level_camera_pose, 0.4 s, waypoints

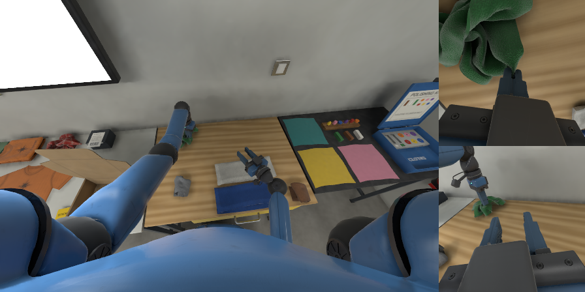R 117 620 380, -53 14 84, 84 0 54, 37. L -193 745 586, 0 100 0, 95 0 -30, 4. Base. Head 0 56. Camera 1631, 0 83 56, 100 0 0
R529655345447514584584500554037 L452686397500600500595500470004 B500500500 E500500

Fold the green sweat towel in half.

L452680397500600500595500470001
